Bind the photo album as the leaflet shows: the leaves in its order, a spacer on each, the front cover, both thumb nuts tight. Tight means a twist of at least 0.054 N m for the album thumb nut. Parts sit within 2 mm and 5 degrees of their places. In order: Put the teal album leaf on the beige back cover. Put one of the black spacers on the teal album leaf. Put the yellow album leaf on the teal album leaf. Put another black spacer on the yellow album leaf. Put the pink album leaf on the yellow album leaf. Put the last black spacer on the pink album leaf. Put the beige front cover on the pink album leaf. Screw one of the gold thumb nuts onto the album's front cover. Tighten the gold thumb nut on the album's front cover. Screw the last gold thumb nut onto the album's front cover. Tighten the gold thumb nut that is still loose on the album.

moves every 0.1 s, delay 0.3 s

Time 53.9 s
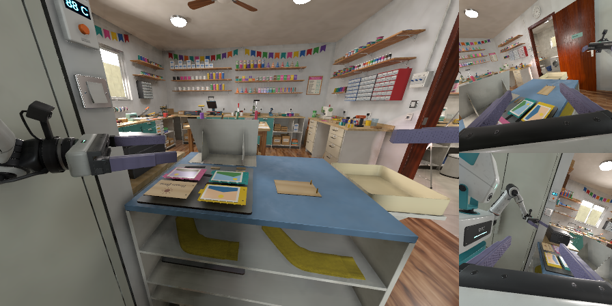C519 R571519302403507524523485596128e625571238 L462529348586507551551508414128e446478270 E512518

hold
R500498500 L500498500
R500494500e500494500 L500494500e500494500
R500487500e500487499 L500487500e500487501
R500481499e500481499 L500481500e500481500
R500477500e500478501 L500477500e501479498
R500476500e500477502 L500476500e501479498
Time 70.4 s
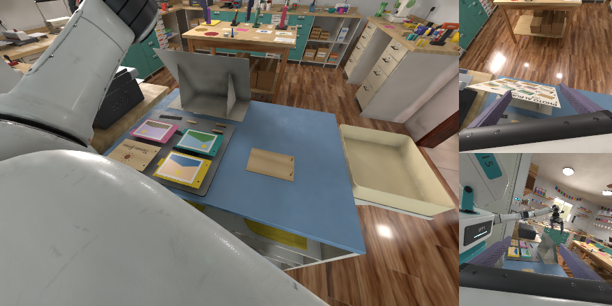C550 R594507274418507558556485581128e620559194 L499526421499582557600499502128e459509332 E534550

L490519482503518499500
L487524476503522498500
L485530471503526498500
L483534468503529498500
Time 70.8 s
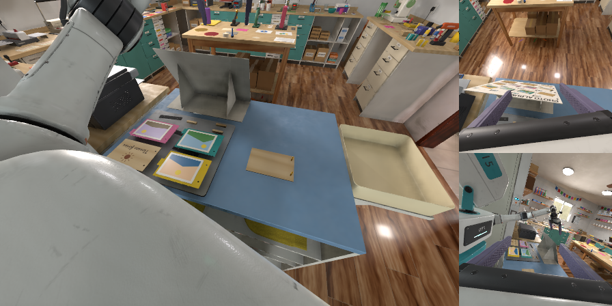C550 R594507274418507558556485581128e620559194 L497530418505581559600500491128e447515335 E534550

L483536468503530498500
L484536468503529497500
L485537468503529497500
L485538468503529497500
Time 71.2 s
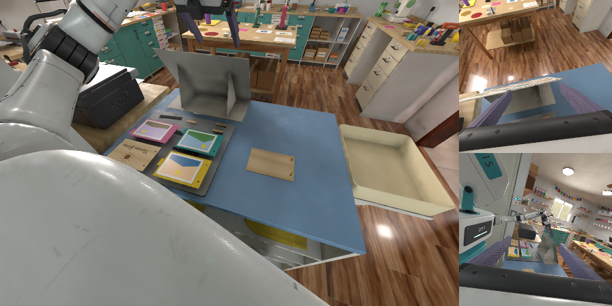C550 R594507274418507557556485581128e620559194 L491542406529577557590499456128e418530332 E534550

L484539469502528496500
L484539470501528495500
L485540471501528495500
L485541472501527495500
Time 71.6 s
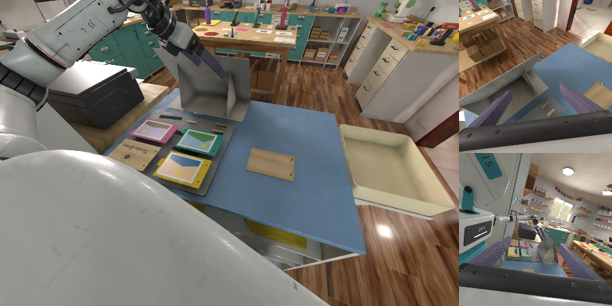C550 R594507274418507557556485581128e621559194 L484559392554572543563500422128e394537318 E534550

L484542472501526496500
L485542472501525496500
L486542472501525495500
L487541474500524495500
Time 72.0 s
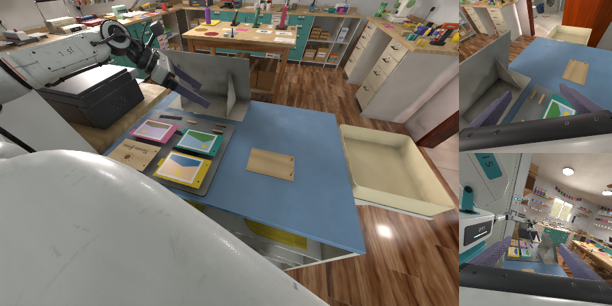C550 R594507274418507558556485581128e620559194 L476579378573567515521499402128e383535306 E534550

L488537477500522496500
L490530481500518498500
L493521487500512499500
L496512492500507499500
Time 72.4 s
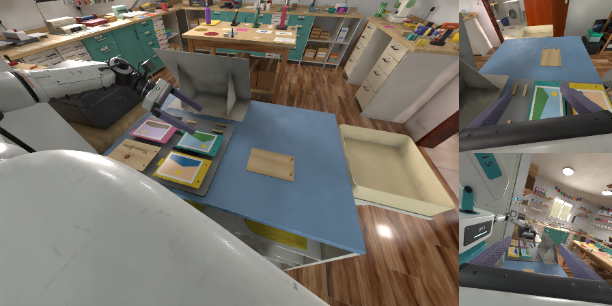C550 R594507274419507558556485581128e621559194 L470597366578561488485499401128e386539309 E534550

L498505497500503500500
hold
hold
hold
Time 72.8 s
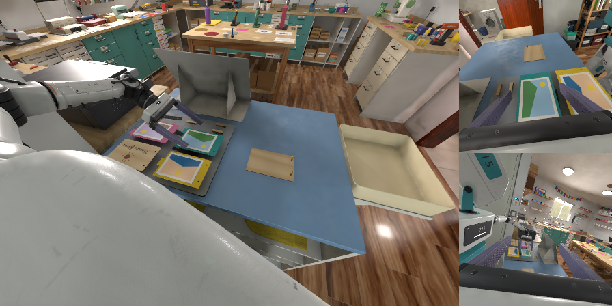C550 R594507274419507558556485581128e620559194 L467604361577559475470500405128e388541312 E534550

L504502500
L508504500
L509507499
L508510499
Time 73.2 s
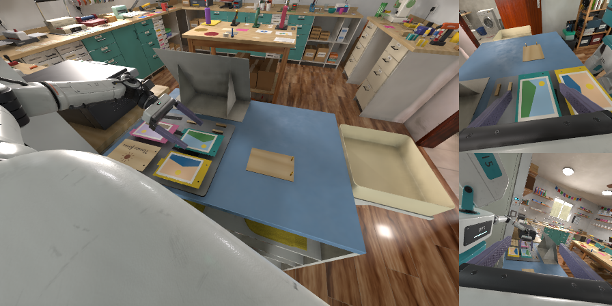C550 R594507274419507558556485581128e621559194 L467605361577559475469500405128e389541312 E534550

L506511499
L504510499501499501500
hold
L500502500500500500500
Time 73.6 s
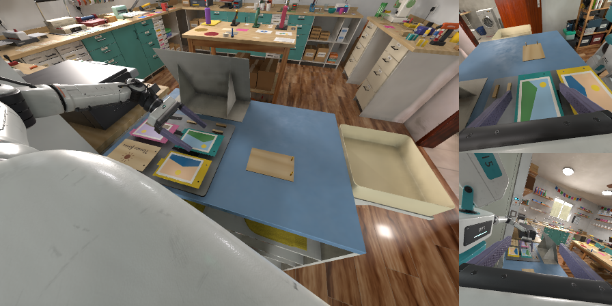C550 R594507274419507558556485581128e620559194 L471609361576559475469500405128e390543314 E534550

hold
hold
L500500500500500500480
hold
